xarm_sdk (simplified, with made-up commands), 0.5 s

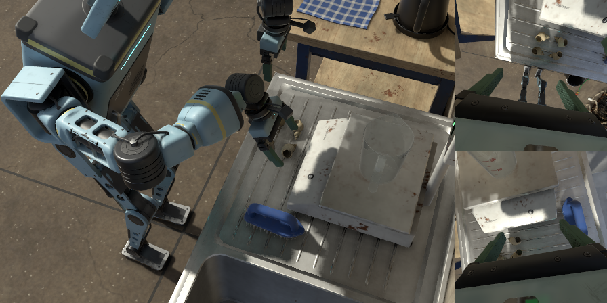R 583 -76 185, 51 1 -86, 1 -100 -1, 110. L 481 132 243, 0 0 -100, 0 -100 0, 110. Camera 811 -888 1397, -25 51 -83, 93 37 -5
right.set_servo_cartesian([582.9, -75.9, 184.6, -179.6, -30.8, 0.2])
right.set_gripper_position(850)
left.set_servo_cartesian([480.9, 132.3, 242.7, 180.0, 0.0, 0.0])
left.set_gripper_position(850)

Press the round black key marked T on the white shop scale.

finish()
